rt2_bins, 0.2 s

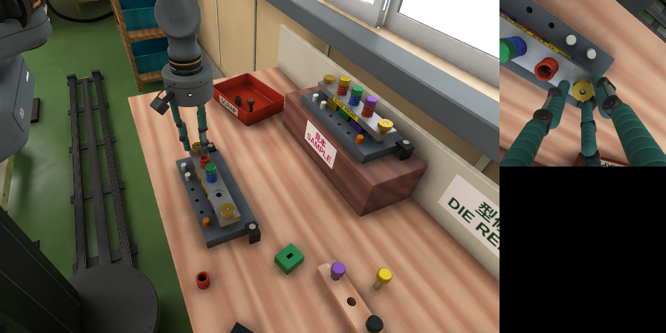R 451 9 82, 0 -1 -100, -97 23 0, 38. Base. Camera 336 -571 580, 28 65 -70, 92 -39 1

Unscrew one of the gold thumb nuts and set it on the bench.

0 128 128 128 130 127 45 180 128 128 128
